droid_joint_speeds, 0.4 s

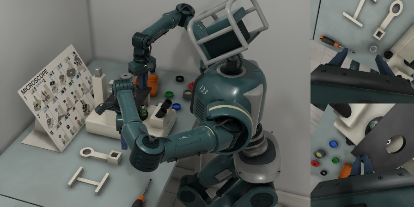R joints 122 54 -109 120 -71 88 109, 374 -214 170, -1 -1 -100, 73 68 -1, 10. L joints 107 44 -90 115 -75 95 76, 389 155 178, 1 0 -100, 8 -100 0, 84. Torso joints 291. Base. Camera 142 1357 1161, 9 -82 -56, -99 -11 -1

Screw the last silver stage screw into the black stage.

[0.03, -0.02, -0.04, -0.01, 0.02, -0.02, 0.95, 1.00, 0.00, 0.00, 0.00, 0.00, 0.00, 0.00, 0.00, 0.24, 0.000, 0.000, 0.000, 0.000]
